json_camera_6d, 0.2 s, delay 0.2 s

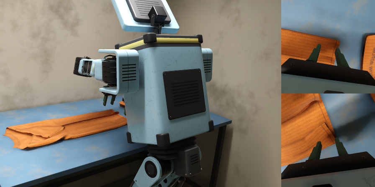R -67 115 1692, -22 88 41, 86 -3 52, 43. L -207 62 1821, -25 86 44, 77 -10 63, 46. Base. Camera 1437, 8 -96 -27
{"right": {"position": [-0.067, 0.115, 1.692], "rotation": [-0.468, -0.466, 0.751, 0.856, -0.028, 0.516], "gripper": 0.043}, "left": {"position": [-0.207, 0.062, 1.821], "rotation": [-0.584, -0.499, 0.641, 0.773, -0.098, 0.627], "gripper": 0.046}, "base": [0.000, 0.000, 0.000]}

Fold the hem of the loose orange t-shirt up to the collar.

{"right": {"position": [-0.068, 0.121, 1.693], "rotation": [-0.562, -0.488, 0.667, 0.790, -0.078, 0.608], "gripper": 0.046}, "left": {"position": [-0.195, 0.071, 1.836], "rotation": [-0.578, -0.506, 0.640, 0.775, -0.096, 0.624], "gripper": 0.046}, "base": [0.000, 0.000, 0.000]}
